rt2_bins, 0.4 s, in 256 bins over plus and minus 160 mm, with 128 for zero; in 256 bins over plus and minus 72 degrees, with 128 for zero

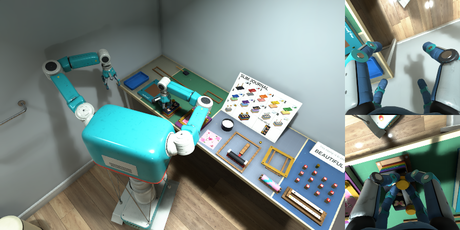R 439 -31 64, 0 -1 -100, 99 11 0, 17, tips 0 -15 122, 15 0 121, 0 16 122, -15 0 121. L 404 343 208, -1 0 -100, -100 0 1, 93, tips 0 53 123, 53 0 124, 0 -53 123, -54 0 123. Base. Camera -486 -414 1194, 60 21 -77, 33 -94 -1

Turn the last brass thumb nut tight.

0 128 128 128 128 128 56 250 128 128 128 128 128 128 128 128 128 128 128 128 128 128 128 128 128 128 67 128 128 128 128 128 128 128 128 128 128 128 128 128 128 128
